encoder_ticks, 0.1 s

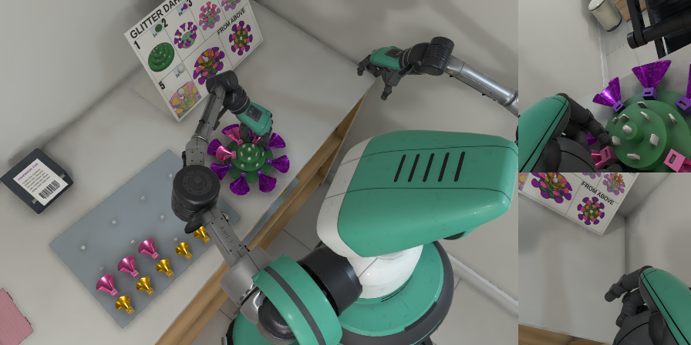R joints 104 103 -65 138 -92 80 -143, 387 -331 1032, -1 -1 -100, 100 -1 -1, 52, tips 15 1 125, 15 92 126, 6 43 74, -10 40 66, -22 39 59. L joints 100 6 -101 55 133 -87 -104, 497 -52 846, 0 -3 -100, 85 53 -1, 13, tips 16 -28 124, 15 -67 125, 7 -44 68, -10 -41 60, -22 -40 55. Torso joints 190. Camera 27 384 1938, 31 -32 -89, -59 -80 8
3231,3218,1306,3613,1005,2955,417,52,15,1,125,15,92,126,6,43,74,-10,40,66,-22,39,59,3188,2113,898,2677,3561,1062,866,13,16,-28,124,15,-67,125,7,-44,68,-10,-41,60,-22,-40,55,190

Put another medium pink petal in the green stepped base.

3231,3217,1306,3613,1005,2955,417,52,15,1,124,15,92,126,6,43,75,-10,40,66,-21,39,60,3189,2113,900,2677,3561,1060,867,16,15,-25,124,14,-69,125,6,-43,73,-10,-41,65,-21,-39,59,190
